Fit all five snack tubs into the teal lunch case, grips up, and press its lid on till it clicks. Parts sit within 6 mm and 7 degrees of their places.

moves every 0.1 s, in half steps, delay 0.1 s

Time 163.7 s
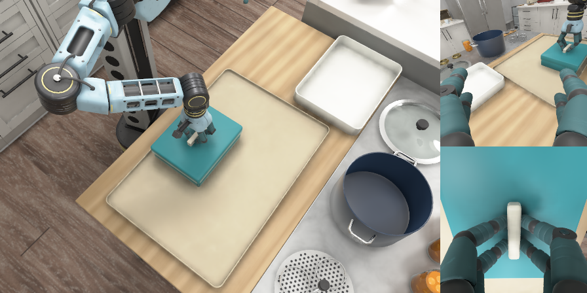C563 R486743388500600501418500558009t519488630i519513631m481513631r481488630e413668374 L537702493517527405402515487112t519566631i519434631m481434631r481566631e475724587

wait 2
R498508501
R498514501
R498520501
R498526501
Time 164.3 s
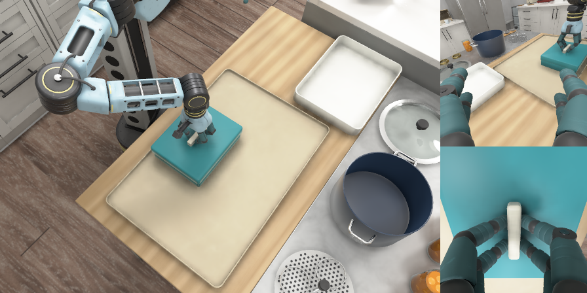C563 R486743388500600501418500558009t519488630i519513631m481513631r481488630e413668374 L537702493517527405402515487112t519566631i519434631m481434631r481566631e475724587

R498530501
R498532501
hold
hold
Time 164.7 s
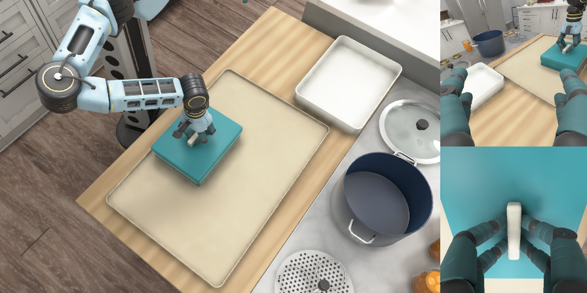C563 R486743389501600500418500558009t519488630i519513630m481513630r481488630e414668374 L537701494517526405402516487112t519566631i519434631m481434631r481566631e475724587

hold
R498522501
R498516501
R498508501
R498502501
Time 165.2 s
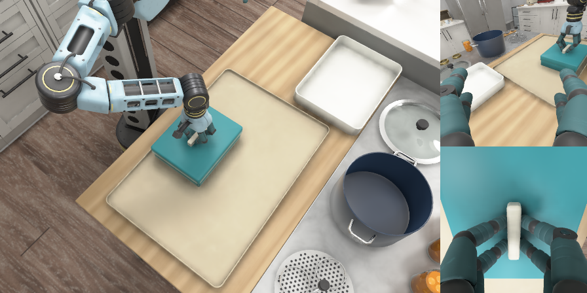C563 R486743389501600500418500558009t519488630i519513630m481513630r481488630e414668374 L537702494517527405402515487112t519566631i519434631m481434631r481566631e475724587

R498498501
R498496501
R498496501
hold
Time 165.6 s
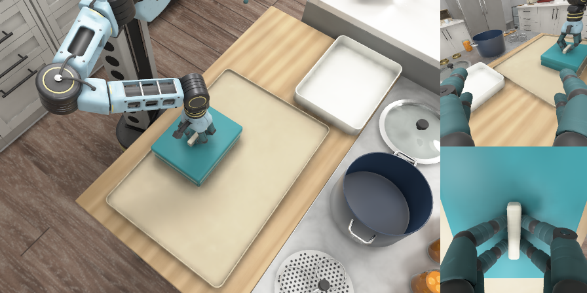C563 R486743389500600501418500558009t519488630i519513630m481513631r481488630e413668374 L537702493517527405402515487112t519566631i519434631m481434631r481566631e475724587

R498496501
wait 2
Rt500513495i500480491m500480491r500519491
Rt501500500i500500499m500500499r500500499
Rt500498500i500502500m500502500r500498500
Rt500496500i500504500m500504500r500496500
Rt500490500i500510500m500510500r500490500
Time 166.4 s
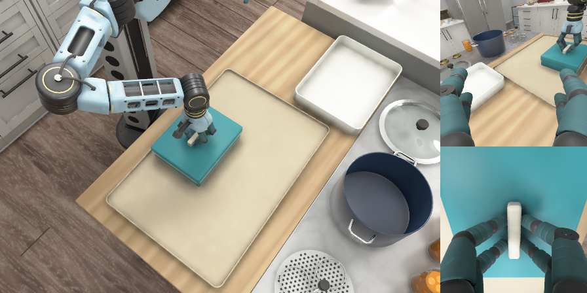C563 R486743388500600501418500558014t519486630i519516631m481516631r481485631e413668374 L537702493517527405402515487112t519566631i519434631m481434631r481566631e475724587

Rt500475500i500523500m500523500r500476500
Rt500469500i500530500m500530500r500469500
Rt500476500i500524500r500475500
hold
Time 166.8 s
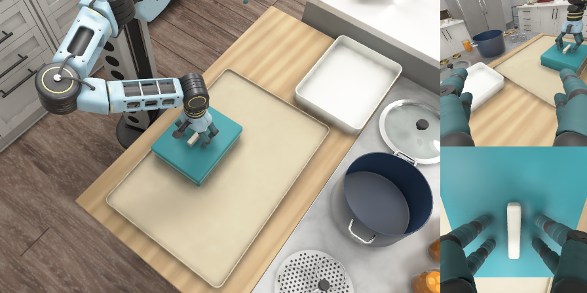C563 R486743388500600501418500558063t519460631i519539631m481538632r481462631e413668374 L537702493517527405402515487112t519566631i519434631m481434631r481566631e475724587

R499498503
hold
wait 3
R498494501
R498488501
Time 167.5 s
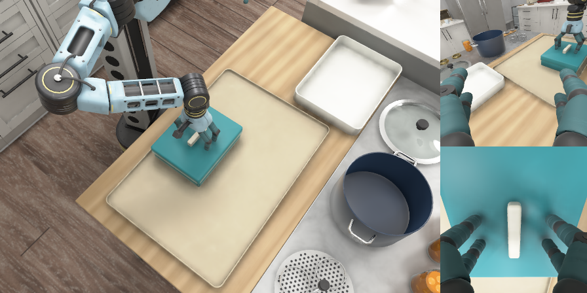C563 R486743388500600501418500558079t519452631i519548631m481548631r481452631e413668374 L537702493517527405402515487112t519566631i519434631m481434631r481566631e475724587

R498472501
R497456499498500501500
R496434491492500506500
R494414474484500513500
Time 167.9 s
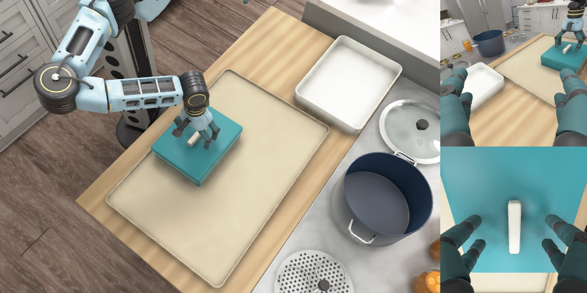C563 R486739388500600501418500558079t519452631i519548631m481548631r481452631e412668374 L537702493517527405402515487112t519566631i519434631m481434631r481566631e475724587

R491400456472500520500
R488394434458500530500
R487400421450500536500
R486416419446502537500
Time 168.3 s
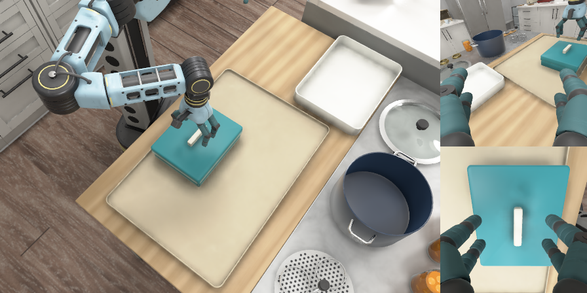C563 R485726382492599489418500558079t519452631i519548631m481548631r481452631e414667373 L537702493517527405402515487112t519566631i519434631m481434631r481566631e475724587

R488438429453502533500
R490460446463502526500
R493476466475500517500
R495488483485500511500
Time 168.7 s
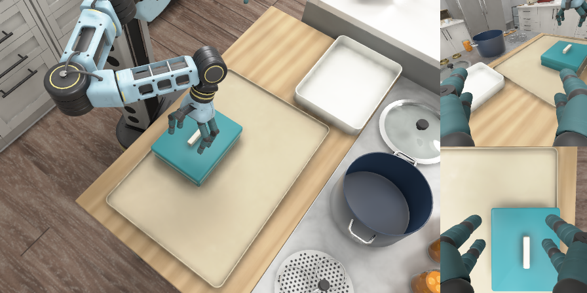C563 R482715370475590465419500558079t519452631i519548631m481548631r481452631e422665372 L537702493517527405402515487112t519566631i519434631m481434631r481566631e475724587

hold
hold
hold
hold
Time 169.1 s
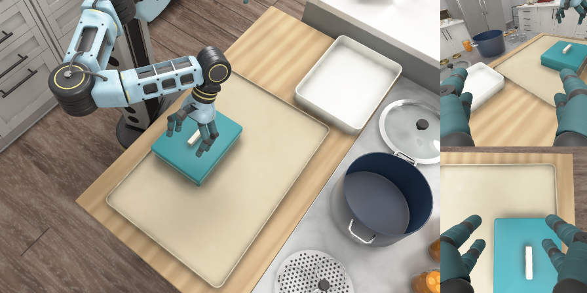C563 R482713367471587460419500558079t519452631i519548631m481548631r481452631e424665371 L537702493517527405402515487112t519566631i519434631m481434631r481566631e475724587

hold
hold
hold
hold
